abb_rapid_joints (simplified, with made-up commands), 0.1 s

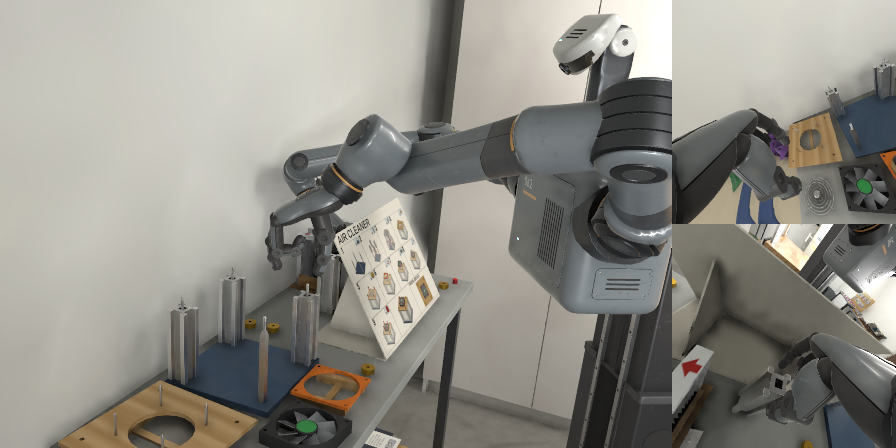R joints 46 84 -55 80 121 -102 -130, 443 -479 157, 0 0 -100, -71 70 0, 33, tips 17 13 124, 27 80 125, 6 44 75, -13 40 67. L joints 121 78 -112 128 76 -51 70, 560 120 353, 0 -1 -100, -98 20 0, 31, tips 17 -13 124, 26 -79 125, 6 -43 74, -13 -40 67. Torso joints 752. Base. Camera 614 1025 697, -12 -95 -29, -99 10 6
T_ROB_R: MoveAbsJ [45.6,84.0,-55.1,79.8,121.0,-102.3,-129.7], v10, fine, tool0;
T_ROB_R: g_MoveTo 32.8;
T_ROB_R: Set_thumb [16.6,12.7,123.5];
T_ROB_R: Set_index [26.6,80.3,125.0];
T_ROB_R: Set_middle [5.6,43.6,74.7];
T_ROB_R: Set_ring [-13.1,40.1,66.7];
T_ROB_L: MoveAbsJ [121.2,78.0,-112.4,128.2,75.7,-50.5,70.1], v10, fine, tool0;
T_ROB_L: g_MoveTo 31.3;
T_ROB_L: Set_thumb [16.7,-13.3,123.5];
T_ROB_L: Set_index [26.4,-78.8,124.9];
T_ROB_L: Set_middle [5.6,-43.3,74.4];
T_ROB_L: Set_ring [-13.1,-40.2,66.7];
Set_torso [752.4];
Set_base [0.0,0.0,0.0];

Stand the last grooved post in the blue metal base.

T_ROB_R: MoveAbsJ [44.5,82.8,-55.4,79.1,120.0,-100.9,-130.4], v150, fine, tool0;
T_ROB_R: g_MoveTo 33.1;
T_ROB_R: Set_thumb [16.3,12.8,123.6];
T_ROB_R: Set_index [26.8,79.9,124.7];
T_ROB_R: Set_middle [5.6,43.7,74.8];
T_ROB_R: Set_ring [-13.2,40.0,66.8];
T_ROB_L: Set_thumb [16.3,-13.4,123.5];
T_ROB_L: Set_index [26.4,-79.2,124.9];
T_ROB_L: Set_middle [5.6,-43.7,74.2];
T_ROB_L: Set_ring [-13.3,-40.2,66.8];
